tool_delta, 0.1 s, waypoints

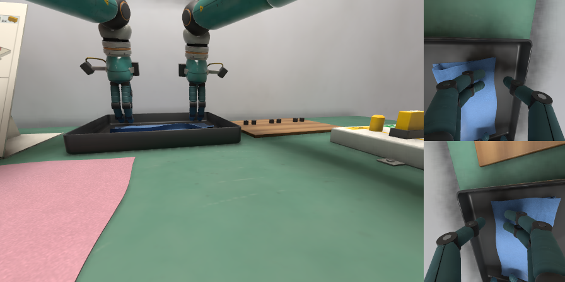R -49 63 583, -7 97 24, 18 25 -95, 32, tips 0 -24 146, 12 26 147, -12 23 146. L -227 62 534, -6 97 25, -20 -26 95, 32, tips 0 24 145, 12 -24 146, -12 -25 147. Base. Head -14 14. Camera 104, 0 25 97, 100 0 0

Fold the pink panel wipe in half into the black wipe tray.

R501518457500500500502t500499500i500499499m500501500 L501482458500500500502t500501500i500499501m500501500 B500500500 E501500
